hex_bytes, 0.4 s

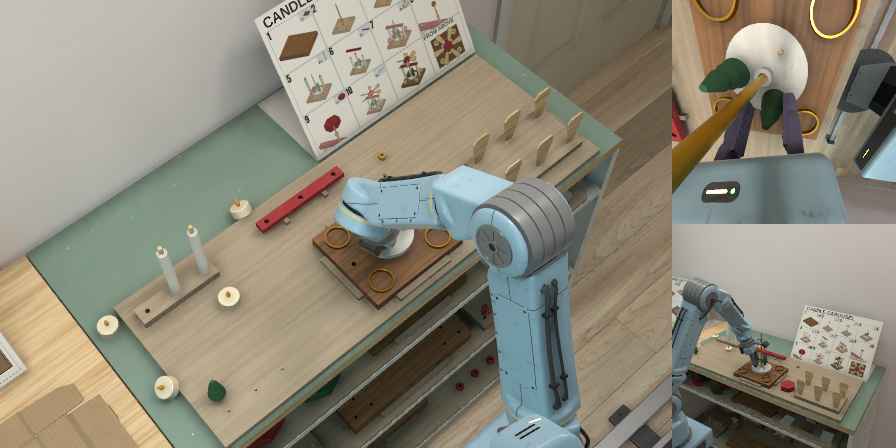R 29 1315 816, 17 94 29, 86 0 -51, 36. Base. Camera 1400, -4 84 54, 100 5 0

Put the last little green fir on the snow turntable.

80282076A800800800812800800800
